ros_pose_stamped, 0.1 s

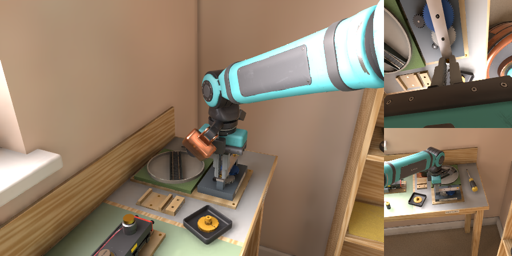R 509 -407 76, 0 0 -100, -100 2 0, 8. Camera 338 214 494, 34 -84 -42, -93 -37 -1
pose: {position: {x: 0.5090, y: -0.4069, z: 0.0759}, orientation: {x: 0.699, y: -0.715, z: 0.000, w: 0.000}}
gripper: {position: 0.0080}

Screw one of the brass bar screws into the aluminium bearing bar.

pose: {position: {x: 0.5091, y: -0.4067, z: 0.0756}, orientation: {x: 0.451, y: -0.892, z: 0.000, w: 0.000}}
gripper: {position: 0.0000}
